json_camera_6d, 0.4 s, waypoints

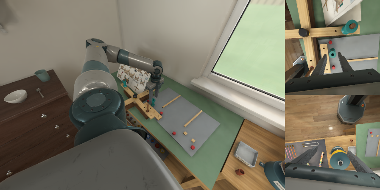R 628 274 148, 0 70 71, -47 -63 62, 128. L 85 20 810, 0 70 72, 77 -46 45, 48. Base. Head 62 45. Camera 691, 0 -70 -71
{"right": {"position": [0.628, 0.274, 0.148], "rotation": [-0.883, 0.335, -0.330, -0.470, -0.628, 0.621], "gripper": 0.128}, "left": {"position": [0.085, 0.020, 0.810], "rotation": [-0.641, -0.550, 0.536, 0.768, -0.459, 0.446], "gripper": 0.048}, "base": [0.000, 0.000, 0.000], "head": [1.081, 0.791]}

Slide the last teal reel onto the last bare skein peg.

{"right": {"position": [0.628, 0.274, 0.148], "rotation": [-0.883, 0.336, -0.329, -0.470, -0.628, 0.620], "gripper": 0.128}, "left": {"position": [0.085, 0.062, 0.853], "rotation": [-0.640, -0.548, 0.539, 0.769, -0.458, 0.447], "gripper": 0.048}, "base": [0.000, 0.000, 0.000], "head": [1.081, 0.791]}
